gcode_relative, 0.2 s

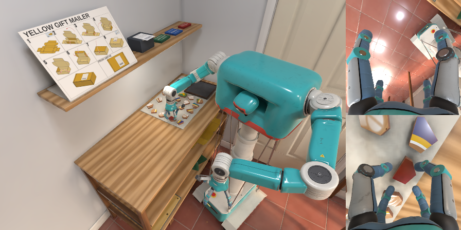R 228 -479 861, 0 0 -100, 99 -13 0, 56, tips 0 -35 123, 35 0 123, 0 35 123, -35 0 123. L 462 139 952, 0 0 -100, 0 -100 0, 126, tips 0 73 123, 73 0 123, 0 -73 123, -73 0 123. Base. Camera 851 364 1797, -45 -60 -66, -77 63 -5

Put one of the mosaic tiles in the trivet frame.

T1 G91 G1 X1.3 Y1.4 Z-1.5
